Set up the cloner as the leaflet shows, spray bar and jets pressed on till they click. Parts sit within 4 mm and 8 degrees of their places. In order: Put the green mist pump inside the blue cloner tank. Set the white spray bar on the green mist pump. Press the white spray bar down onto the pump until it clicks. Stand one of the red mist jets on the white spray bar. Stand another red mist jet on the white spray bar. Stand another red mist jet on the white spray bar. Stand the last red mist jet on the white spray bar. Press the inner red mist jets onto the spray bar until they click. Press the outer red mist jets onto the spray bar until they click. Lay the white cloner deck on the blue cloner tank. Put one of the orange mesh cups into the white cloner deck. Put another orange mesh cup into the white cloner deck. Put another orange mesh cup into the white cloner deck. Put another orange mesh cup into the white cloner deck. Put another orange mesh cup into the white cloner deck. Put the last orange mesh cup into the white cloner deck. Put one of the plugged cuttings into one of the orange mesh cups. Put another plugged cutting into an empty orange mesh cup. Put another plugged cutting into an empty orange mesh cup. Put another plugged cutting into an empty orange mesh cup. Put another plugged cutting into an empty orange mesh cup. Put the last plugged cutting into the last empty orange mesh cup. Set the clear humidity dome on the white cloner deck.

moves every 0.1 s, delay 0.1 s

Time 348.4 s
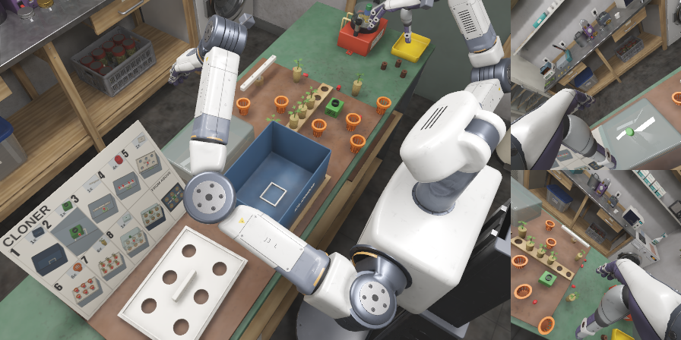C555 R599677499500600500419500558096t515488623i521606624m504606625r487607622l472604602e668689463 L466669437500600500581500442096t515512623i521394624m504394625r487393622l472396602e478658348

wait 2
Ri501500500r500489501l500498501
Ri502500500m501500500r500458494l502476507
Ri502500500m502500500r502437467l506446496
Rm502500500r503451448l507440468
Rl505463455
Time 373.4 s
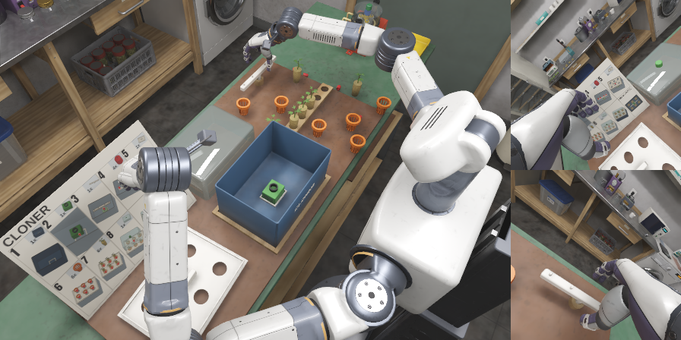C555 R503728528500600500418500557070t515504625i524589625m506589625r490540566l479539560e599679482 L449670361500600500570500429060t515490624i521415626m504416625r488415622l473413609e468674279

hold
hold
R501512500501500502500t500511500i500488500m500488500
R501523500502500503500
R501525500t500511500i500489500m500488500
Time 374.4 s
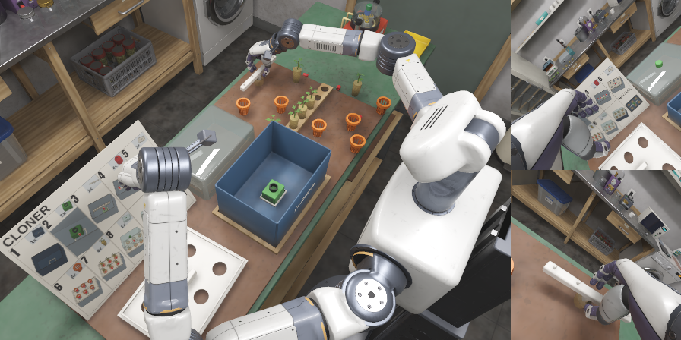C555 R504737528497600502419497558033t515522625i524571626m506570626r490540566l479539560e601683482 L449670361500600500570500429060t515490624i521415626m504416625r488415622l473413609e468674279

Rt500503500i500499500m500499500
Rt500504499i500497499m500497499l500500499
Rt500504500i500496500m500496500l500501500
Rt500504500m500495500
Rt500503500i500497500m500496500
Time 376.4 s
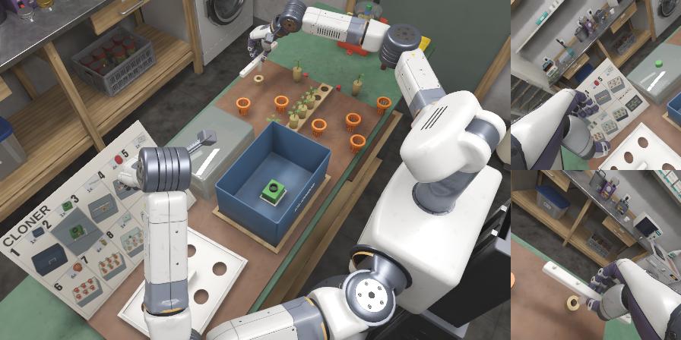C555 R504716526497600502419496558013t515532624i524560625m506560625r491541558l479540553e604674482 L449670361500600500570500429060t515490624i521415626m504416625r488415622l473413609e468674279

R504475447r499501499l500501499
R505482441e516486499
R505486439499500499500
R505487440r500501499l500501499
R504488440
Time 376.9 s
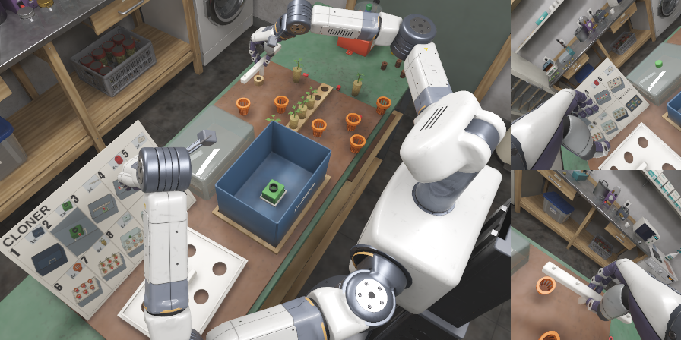C555 R506705499497600502419497558013t515532624i524560625m506560625r490542557l479541552e610668482 L449670361500600500570500429060t515490624i521415626m504416625r488415622l473413609e468674279

R504487439
R504487439
R505487439499499499500e491485496
R504487440e488483495
R504488440e484482494
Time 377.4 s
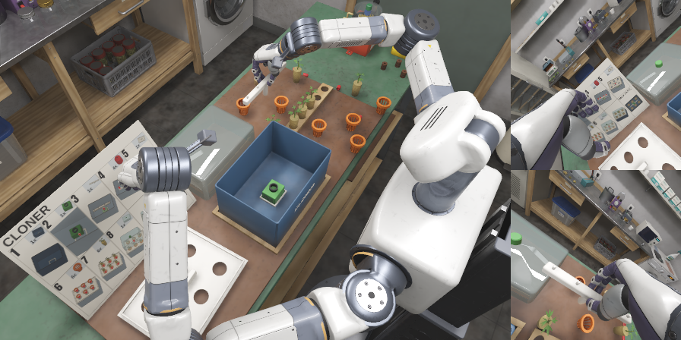C555 R508699470498600502419497558013t515532624i524560625m506560625r490542556l478542551e608662480 L449670361500600500570500429060t515490624i521415626m504416625r488415622l473413609e468674279

R504488440499500499500e481482493
R505487439
R505487439
R505488440
R505489439499500499500
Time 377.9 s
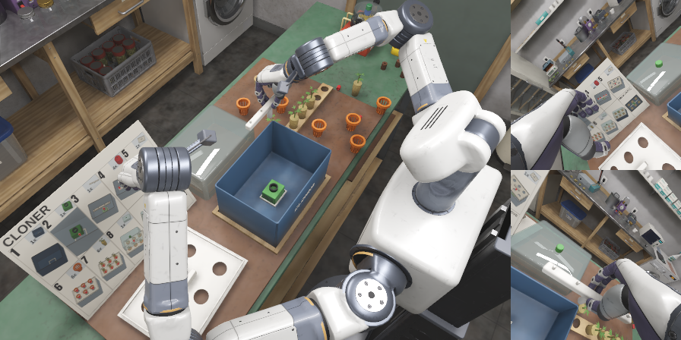C555 R510693444498600501419498558013t515532624i524560625m506560625r490542556l478542551e599655477 L449670361500600500570500429060t515490624i521415626m504416625r488415622l473413609e468674279

R504493439e467476479
R504498439e465476476
R504510443
R504525451499500499500
R503541465
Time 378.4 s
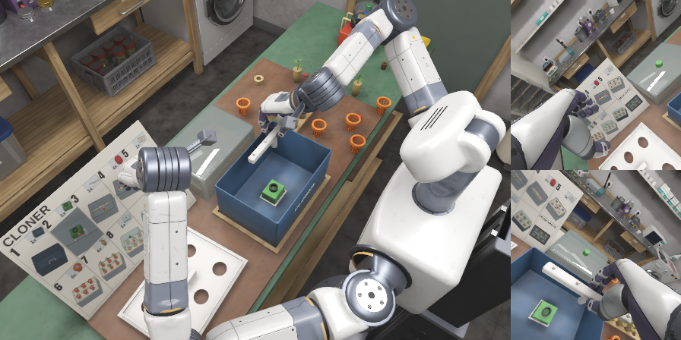C555 R512692412499600501419499558013t515532624i524560625m506560625r490542556l478542551e579644465 L449670360500600500570500429060t515490624i521415626m504416625r488415622l473413609e468674279

R501553483
R500558495e481523501
R500557500
R501543500
R501522500
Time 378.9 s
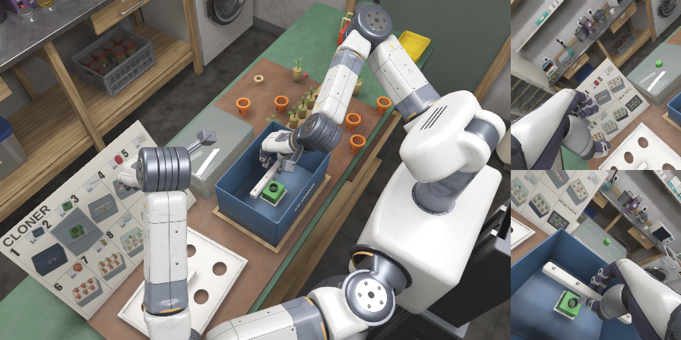C555 R512715405500600500419500558013t515532624i524560625m506560625r490542556l478542551e570652464 L449670361500600500570500429060t515490624i521415626m504416625r488415622l473413609e468674279

R500506500
hold
hold
R500502501501499502500
R500505501503499504500
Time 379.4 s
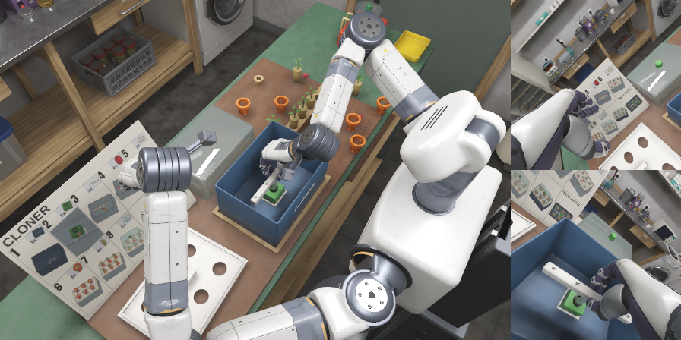C555 R512722405499600500418499558013t515532624i524560625m506560625r490542556l478542551e568655464 L449670361500600500570500429060t515490624i521415626m504416625r488415622l473413609e468674279

R500507501
R500508500
R500509500
R500509500
hold
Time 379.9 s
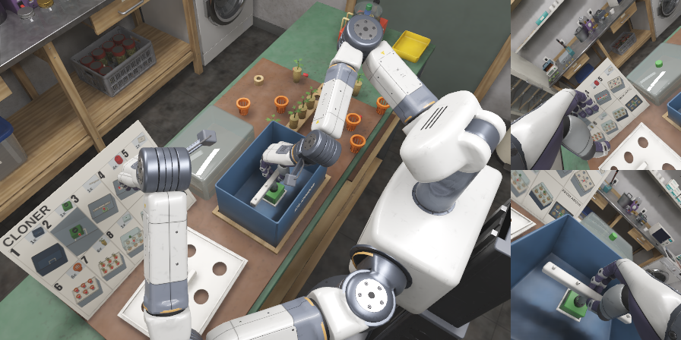C555 R512726406496600502418496557013t515532624i524560625m506560625r490542556l478542551e567658464 L449670361500600500570500429060t515490624i521415626m504416625r488415622l473413609e468674279

hold
hold
R500500500t501513496i498494497m500494497
Rt500504499i499498499m500498499
Rt500499500i500501500m500501500
Rt500497500i501503500m500503500
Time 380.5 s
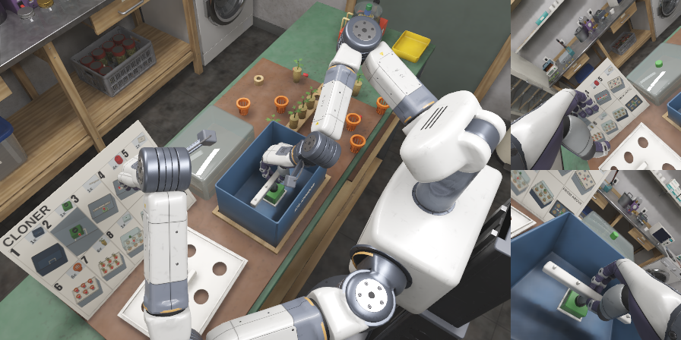C555 R512726405496600502418496557014t515531624i523561625m507561625r490542556l478542551e566658464 L449670361500600500570500429060t515490624i521415626m504416625r488415622l473413609e468674279

Rt500495500i501505500m500505500
Rt500491500i500509500m500509500r500500503l500499504
Rt500494500r500499504l500499503
Rt500497500m500504500r500500505l501498506
Ri500501500r500499504l500499503
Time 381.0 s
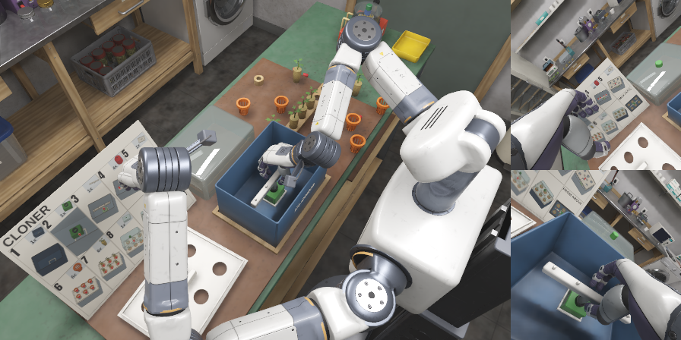C555 R512726405496600502418496557031t515523624i524569625m507569625r490542559l478541554e566658464 L449670361500600500570500429060t515490624i521415626m504416625r488415622l473413609e468674279

Rt500501500r500500503l500500503
R500498500500499500500r500500502l500500502
R501489500500496501500r500500502l501499502
R501479500500492501500l501500501e515487505
R501481500500487502500r500499502l501500501
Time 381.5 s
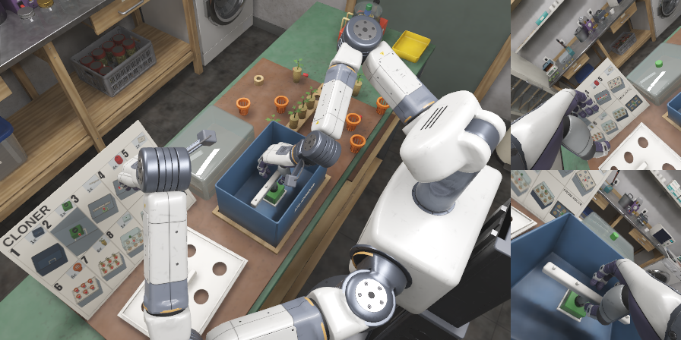C555 R512725405496600502417495556032t515523624i524571625m507570625r490541564l478539558e567657465 L449670361500600500570500429060t515490624i521415626m504416625r488415622l473413609e468674279

R501490500500483502500l500500501
R501497501500481502500
R500499501500480502500
R500498501501480502500
R501498500501480502500
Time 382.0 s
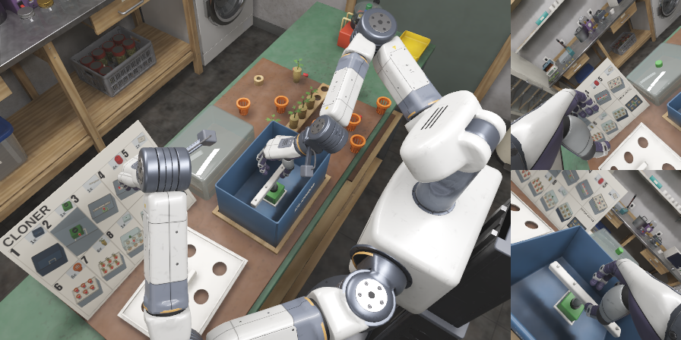C555 R512719406492600501404492528032t515524624i524571625m507570625r490540566l479539560e579658472 L449670361500600500570500429060t515490624i521415626m504416625r488415622l473413609e468674279

R501498500500480502500e524506512
R501498500500480503500
R500498501500480503500
R501498501500480502500
R501499501500480502500
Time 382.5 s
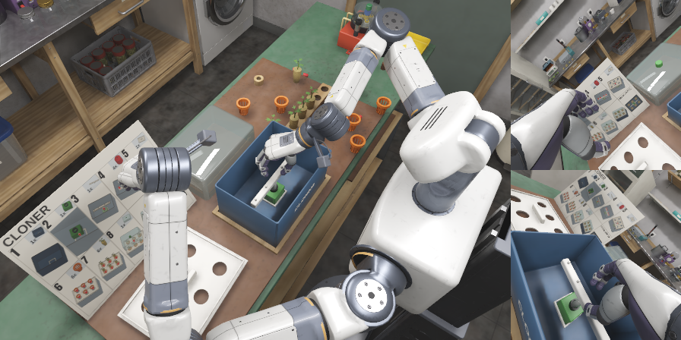C555 R513718406488599499401488495032t515524624i524571625m507570625r490540566l479539560e590661477 L449670361500600500570500429060t515490624i521415626m504416625r488415622l473413609e468674279

R501499501500482502500
R500499501500488501500e511499503
hold
hold
hold
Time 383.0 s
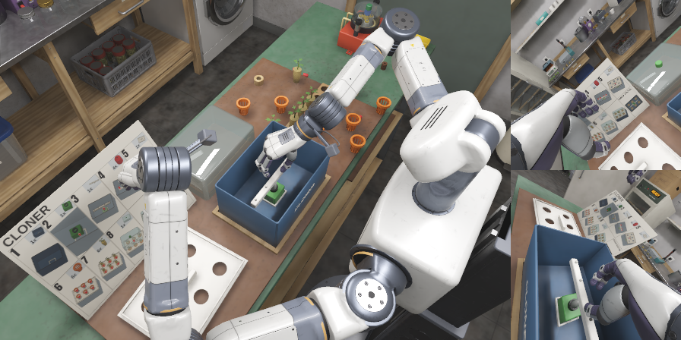C555 R513718406487599496404486474032t515524624i524571625m507570625r490540566l479539560e595661478 L449670361500600500570500429060t515490624i521415626m504416625r488415622l473413609e468674279

hold
Rt504502500i500504501m500501500
Rt527513498i501524500m500512503r500499507l500500501
Rt547534486i502546492m500543501r498507532l499501516
Rt546552469i502555480m499563490r494547553l493522540
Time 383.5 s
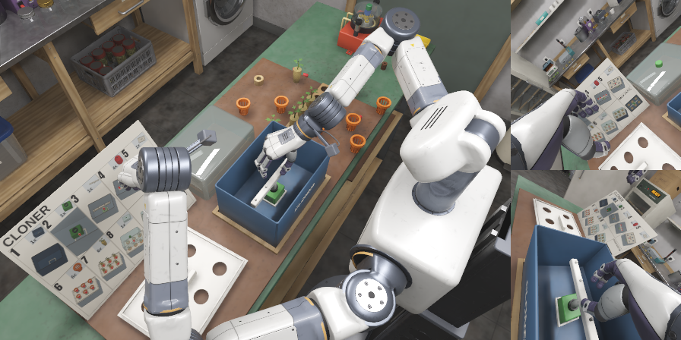C555 R513718406487599496404486474037t533531624i525587626m507579628r490539571l478539561e595661478 L449670361500600500570500429060t515490624i521415626m504416625r488415622l473413609e468674279

Rt520560457i501545474m498560478r490591532l483566535
Rt493549462m498534481r491588501l481579507
Rt485528479i500510490r500552481l487553488
Rt492509494i499500501m499501499
Rt498494506i494477519m499478513r503495503l499501499
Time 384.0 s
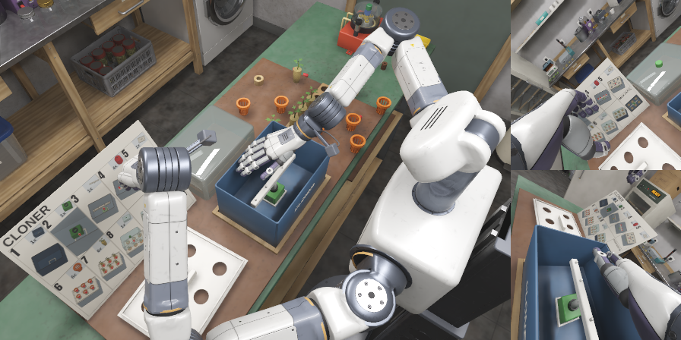C555 R513718406487599496404486474026t559602575i526641600m505647608r482638604l459617591e595661478 L449670361500600500570500429060t515490624i521415626m504416625r488415622l473413609e468674279

Rt494479513i491445529m499432514r503452517l502482510
Rt484465512i492421521m501406481r506412495l512440508
Rt472457502i497433506m503427454r506419461l517428481
Rt473463494i501462497m502468456r504456448l513448459
Rm501494479l509482467
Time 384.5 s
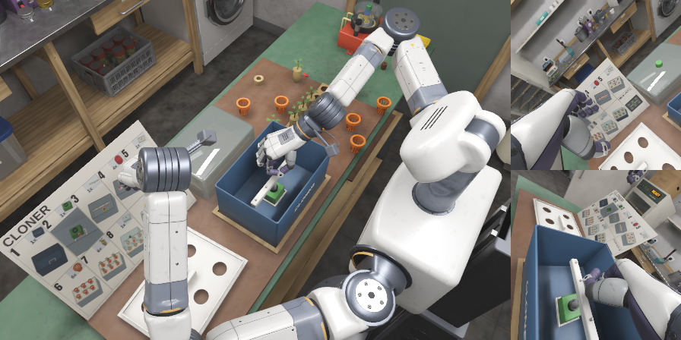C555 R513718406487599496404486474000t532556585i517553626m506544581r489541578l475541577e595661478 L449670361500600500570500429060t515490624i521415626m504416625r488415622l473413609e468674279

Rt490489496i500496499m500499493
Rt497497498i500497499r500500497l501500494
R500503499t498498499i500497499m500500499
R500508499t499499499
R500512500
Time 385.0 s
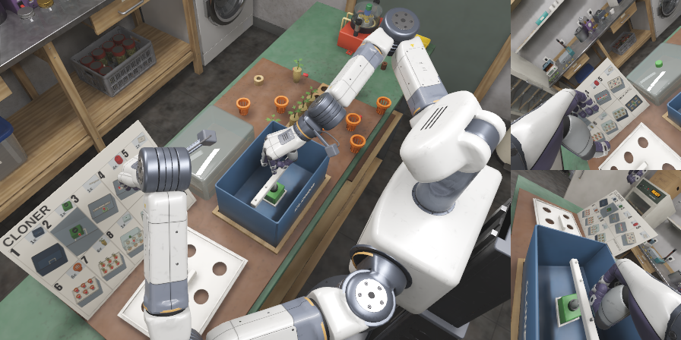C555 R513719406487599496404486474000t522544581i517548624m506543575r490540567l478539560e594662478 L449670361500600500570500429060t515490624i521415626m504416625r488415622l473413609e468674279

R500513500t499500499
R500512501
R501511501
R501509501
R503511502
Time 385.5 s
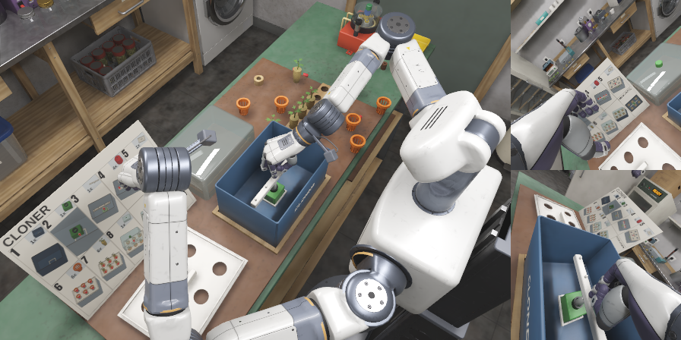C555 R513723406486599496404486474000t521544580i517547624m506543575r490540566l478539560e594665479 L449670361500600500570500429060t515490624i521415626m504416625r488415622l473413609e468674279

R503512502
R502512502i500502501
R500507501
R499500500
R498491500
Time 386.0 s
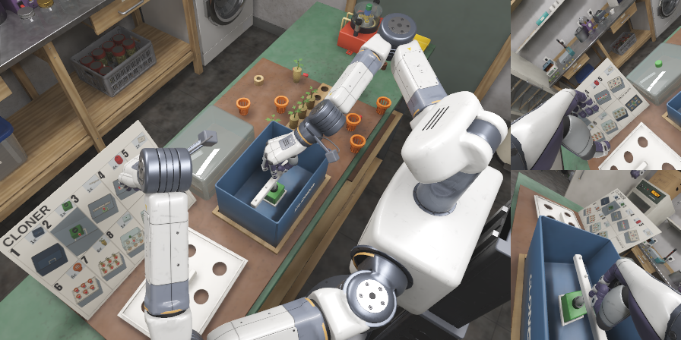C555 R513723406486599496404486474000t521544580i517548625m506543575r490540566l478539560e594666479 L449670360500600500570500429060t515490624i521415626m504416625r488415622l473413609e468674279

R498483500
R500481499i500499500
R501489499
Re501494499
hold
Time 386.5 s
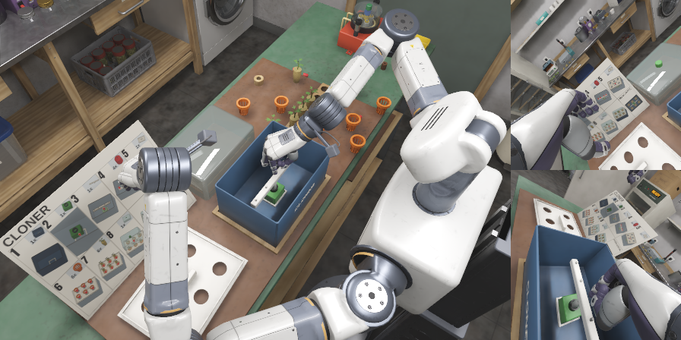C555 R513718406487599497404486474000t521544580i518547624m506543575r490540566l478539560e595662478 L449670361500600500570500429060t515490624i521415626m504416625r488415622l473413609e468674279

hold
hold
hold
hold
hold
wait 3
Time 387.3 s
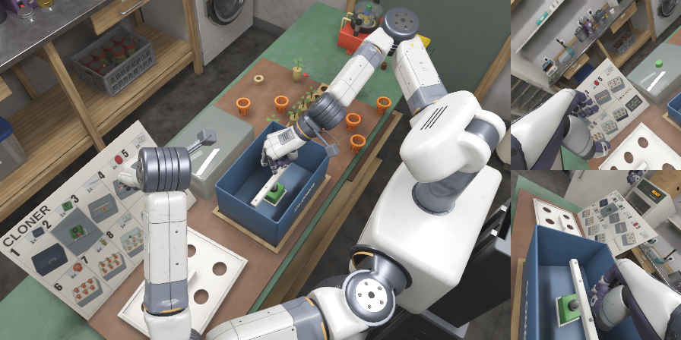C555 R513718406487599496404486474000t521544580i518547624m506543575r490540566l478539560e595661478 L449670361500600500570500429060t515490624i521415626m504416625r488415622l473413609e468674279

hold
R500497500
R500483500
R500467500
R500455500
R500455500e510476494
R500470500
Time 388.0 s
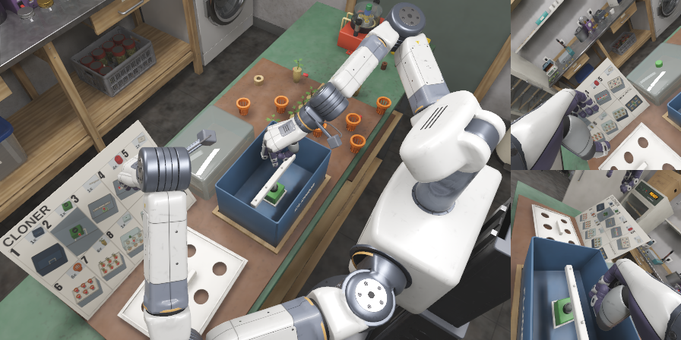C555 R513705406487599496404486474000t521544580i518547624m506543575r490540566l478539560e598654476 L449670361500600500570500429060t515490624i521415626m504416625r488415622l473413609e468674279

hold
hold
hold
R500500500
hold
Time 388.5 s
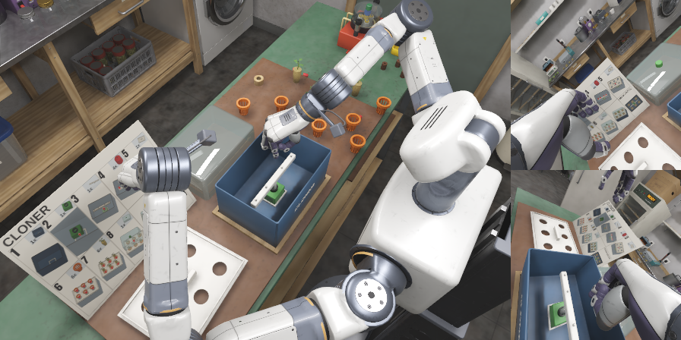C555 R513700406487599496404486474000t521544580i518547624m506543575r490540566l478539560e599652476 L449670361500600500570500429060t515490624i521415626m504416625r488415622l473413609e468674279

Rt499500508i498510503
Rt498492529i497528504
Rt495468542i497546502
Rt495449532i499548497l501500500
Rt497455513
Rt499473500i501515496
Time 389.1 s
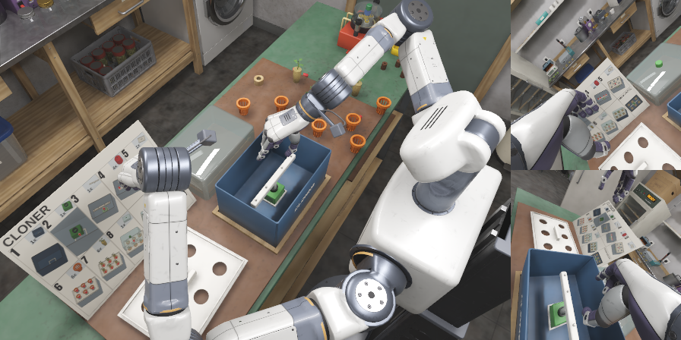C555 R513700406487599496404486474059t516499625i515601625m506543575r490540566l478539560e599652476 L449670361500600500570500429060t515490624i521415626m504416625r488415622l473413609e468674279

hold
hold
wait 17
R506486513498502500500t500510501i500495501
R514475527496503500500t500516501i500488501
R523478543494505500500t500514500i500489500
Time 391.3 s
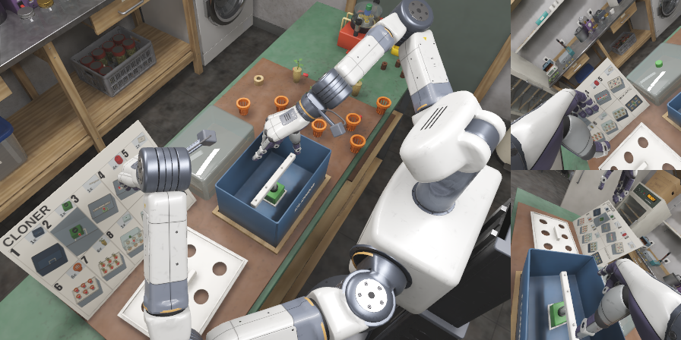C555 R514697408487599495404486476062t516494624i515599626m506543575r490540566l479539560e605653477 L448670360500600500570500429060t515490624i521415626m504416625r488415622l473413609e468674279

R528492551493506499500t500512500i500493499
R530501555493507499500t499514500i499491499e561530506
R529503556493507499500t499514500i499488500e561530501
R529503555493507499500t500512500i500488500e556529496
R529503554492507498500t500509500i500488500e550528493
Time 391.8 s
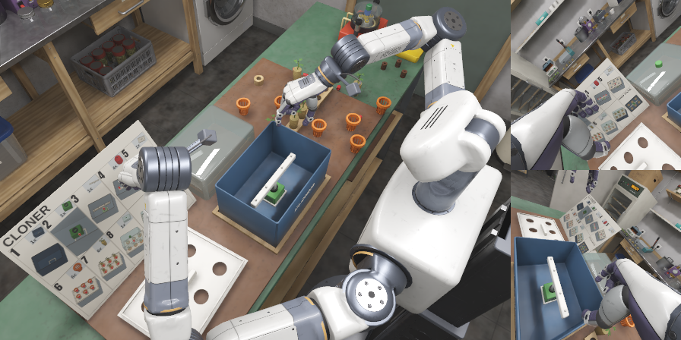C555 R526693430486598486402485486033t515515624i515583625m506543575r490540566l479539560e628664480 L449670361500600500570500429060t515490624i521415626m504416625r488415622l473413609e468674279

R529503555492507498500t500508500i500488500e545524490
R529503556493507499500t500501500i500495500
R529503555493507499500t501503499i501494499m500500499r500500499l500500499
R529503555493507499500t500503500i500496500m500501500l500501500
R529503555493506498500
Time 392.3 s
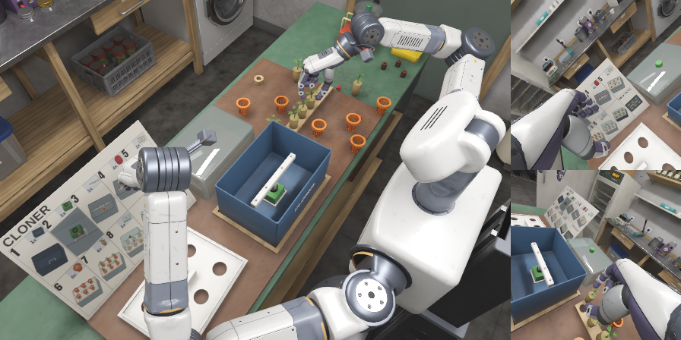C555 R542695459486595474401485501016t515525624i515568625m506543574r490540566l478539559e653678474 L449670361500600500570500429060t515490624i521415626m504416625r488415622l473413609e468674279

R529503555493506499500t500503500
R529503555493507499500t501505499i501493498m500500499l501500499
R529503555493507499500t500501500i500499500m500499500l501499500
R529503555492507498500i500501500
R529504555492507498500m500500501r500500501
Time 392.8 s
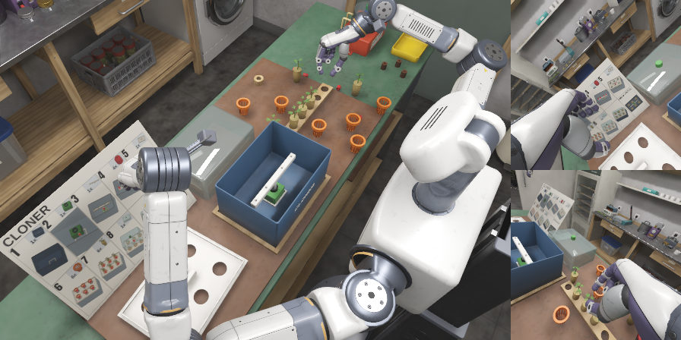C555 R557696485483592464402488514009t515529624i516564625m506543574r490540566l479539559e659682470 L449670361500600500570500429060t515490624i521415626m504416625r488415622l473413609e468674279

R529505555493507499500
R529506555493507499500
R529510554493507499500
R528516552492507498500
R526527548492508498500
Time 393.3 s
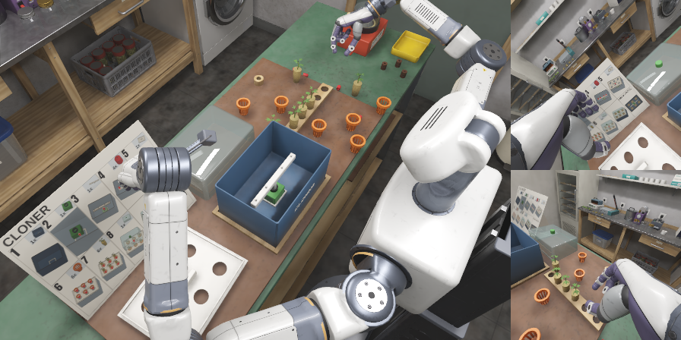C555 R569699509480587455404491526011t515528624i516565625m506544575r490540566l479539560e658681471 L449670361500600500570500429060t515490624i521415626m504416625r488415622l473413609e468674279

R522536542493507499500
R517548532494507499500
R510555520495506499500e492501504 Le501500500
R505560510495505499500
R502560503496504499500
